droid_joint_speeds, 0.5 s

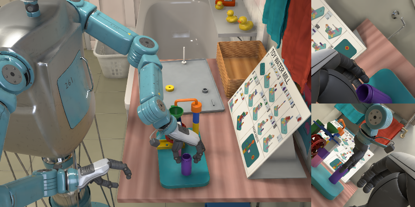R joints 40 74 -110 131 -80 -57 124, 310 -205 98, 60 30 -74, 66 34 67, 36, tips 15 21 125, 21 72 125, 5 73 126. L joints 70 -7 -93 70 31 -86 97, 499 -78 84, 0 0 -100, -97 -25 0, 40, tips 15 -19 125, 21 -74 126, 4 -74 125. Torso joints 397. Base. Camera 578 -925 930, -16 79 -59, 98 18 -4

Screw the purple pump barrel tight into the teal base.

[0.00, 0.00, 0.00, 0.00, 0.00, 0.00, 0.00, 0.62, 0.000, 0.000, 0.000, 0.000, 0.000, 0.000, 0.000, 0.000, 0.000, -0.06, -0.35, 0.17, -0.60, -0.02, -0.29, 0.39, 0.58, 0.000, 0.000, 0.000, 0.000, 0.000, 0.000, 0.000, 0.000, 0.000, 0.000, 0.000, 0.000, 0.000]
